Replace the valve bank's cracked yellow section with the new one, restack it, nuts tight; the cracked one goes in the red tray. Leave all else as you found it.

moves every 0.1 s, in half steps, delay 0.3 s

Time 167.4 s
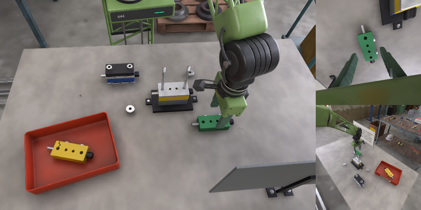C558 R553650333499600500492500600062e516528425

R500508500
R499518502
R500532500
R500540500
R500542500
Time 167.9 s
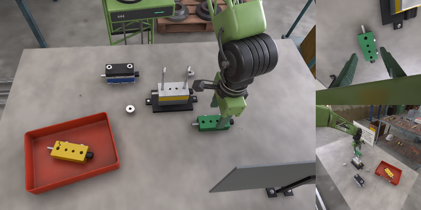C558 R553651332500600499492501600062e516528425

R500534500
R500522500
R500514500
hold
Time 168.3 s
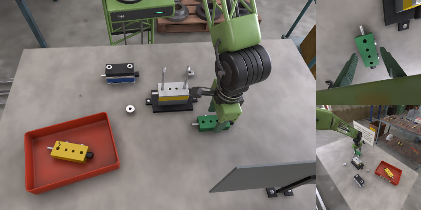C558 R553659333500600500492500600062e517531422

R500502500
hold
hold
R500500500500500500460
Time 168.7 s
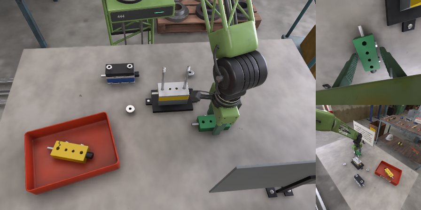C558 R553662333500600499492501600062e518532421

R500500500500500500460
R500500500500500500460
R500500500500500500460
R500500500500500500490
R500500500500500500490
R500500500500500500490
